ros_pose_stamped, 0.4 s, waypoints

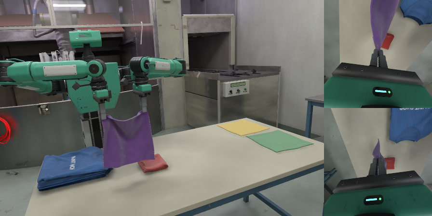R 609 -68 1144, -1 0 -100, -100 1 1, 4. L 615 123 1141, -1 -1 -100, -100 -4 1, 4. Base. Camera 1546 -249 1383, -87 44 -23, 46 88 -7
right_pose: {position: {x: 0.6093, y: -0.0678, z: 1.1438}, orientation: {x: 0.703, y: -0.711, z: -0.004, w: 0.005}}
right_gripper: {position: 0.0045}
left_pose: {position: {x: 0.6146, y: 0.1225, z: 1.1415}, orientation: {x: 0.722, y: -0.692, z: 0.001, w: 0.005}}
left_gripper: {position: 0.0042}
base: {forward: 0.0000, left: 0.0000, turn_left: 0.000}

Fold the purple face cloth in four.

right_pose: {position: {x: 0.5788, y: -0.0075, z: 1.1435}, orientation: {x: 0.693, y: -0.721, z: -0.005, w: 0.005}}
right_gripper: {position: 0.0047}
left_pose: {position: {x: 0.6040, y: 0.1968, z: 1.1418}, orientation: {x: 0.696, y: -0.718, z: 0.000, w: 0.005}}
left_gripper: {position: 0.0045}
base: {forward: -0.0001, left: 0.0001, turn_left: 0.000}
